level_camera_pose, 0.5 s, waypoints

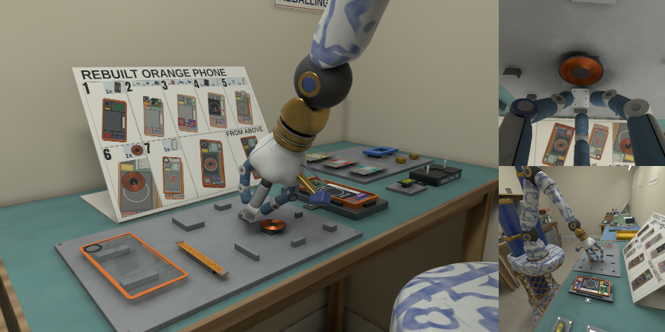R 10 234 612, -34 85 41, -93 -24 -27, 25, tips 0 -20 147, 18 10 147, -18 10 146. Camera 265, 0 26 97, 100 0 0
R502558403466585541407476473025t500500500i500500500m500500500

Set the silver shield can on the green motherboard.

R501561404466585541407476473025i501500500
